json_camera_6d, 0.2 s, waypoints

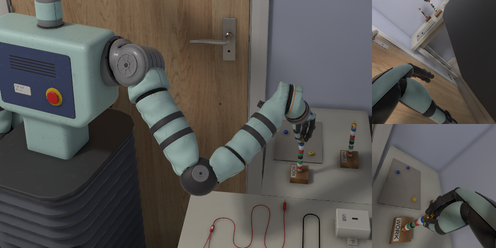R 312 39 1618, 4 82 57, 71 -42 56, 6, tips 13 30 104, 21 50 106, 5 47 105. L -287 -61 1896, 4 82 57, -100 3 2, 81, tips 13 10 103, 18 -89 104, 3 -90 105. Base. Camera 1102, -4 -82 -57
{"right": {"position": [0.312, 0.039, 1.618], "rotation": [-0.703, -0.385, 0.598, 0.711, -0.422, 0.563], "gripper": 0.006, "thumb": [0.013, 0.030, 0.104], "index": [0.021, 0.050, 0.106], "middle": [0.005, 0.047, 0.105]}, "left": {"position": [-0.287, -0.061, 1.896], "rotation": [0.003, 0.570, -0.821, -0.999, 0.035, 0.020], "gripper": 0.081, "thumb": [0.013, 0.010, 0.103], "index": [0.018, -0.089, 0.104], "middle": [0.003, -0.090, 0.105]}, "base": [0.000, 0.000, 0.000]}

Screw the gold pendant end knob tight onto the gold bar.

{"right": {"position": [0.312, 0.039, 1.618], "rotation": [-0.353, -0.519, 0.779, 0.935, -0.232, 0.269], "gripper": 0.000, "thumb": [0.014, 0.041, 0.100], "index": [0.019, 0.043, 0.104], "middle": [0.005, 0.043, 0.103]}, "left": {"position": [-0.287, -0.061, 1.896], "rotation": [0.003, 0.569, -0.822, -0.999, 0.034, 0.020], "gripper": 0.081, "thumb": [0.013, 0.010, 0.103], "index": [0.018, -0.089, 0.104], "middle": [0.003, -0.090, 0.105]}, "base": [0.000, 0.000, -0.001]}
